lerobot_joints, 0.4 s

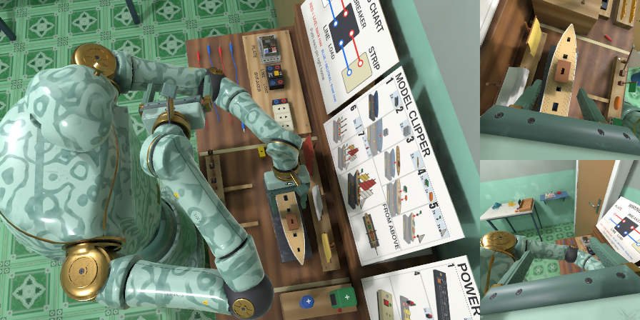R joints 104 20 -52 130 -116 71 11, 289 96 492, 11 91 -40, 99 -7 12, 110. L joints 68 6 -63 79 -140 92 -53, 513 -94 120, 3 -50 -87, -100 -5 0, 70. Torso joints 310. Base. Camera 372 -375 1225, 2 37 -93, 99 -14 -3
{"right_j1.pos": 104.0, "right_j2.pos": 19.6, "right_j3.pos": -51.7, "right_j4.pos": 129.9, "right_j5.pos": -116.0, "right_j6.pos": 71.3, "right_j7.pos": 11.0, "right_grip.pos": 100, "left_j1.pos": 68.4, "left_j2.pos": 5.6, "left_j3.pos": -62.9, "left_j4.pos": 78.8, "left_j5.pos": -139.7, "left_j6.pos": 92.2, "left_j7.pos": -52.8, "left_grip.pos": 63, "t1.pos": 309.7, "forward.pos": 0.0, "left.pos": 0.0, "turn_left.pos": 0.0}

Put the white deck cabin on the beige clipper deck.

{"right_j1.pos": 103.9, "right_j2.pos": 19.5, "right_j3.pos": -51.8, "right_j4.pos": 129.9, "right_j5.pos": -116.1, "right_j6.pos": 71.2, "right_j7.pos": 11.0, "right_grip.pos": 100, "left_j1.pos": 71.6, "left_j2.pos": 8.7, "left_j3.pos": -68.2, "left_j4.pos": 93.6, "left_j5.pos": -144.3, "left_j6.pos": 103.6, "left_j7.pos": -44.6, "left_grip.pos": 63, "t1.pos": 310.1, "forward.pos": 0.0, "left.pos": -0.2, "turn_left.pos": 0.0}
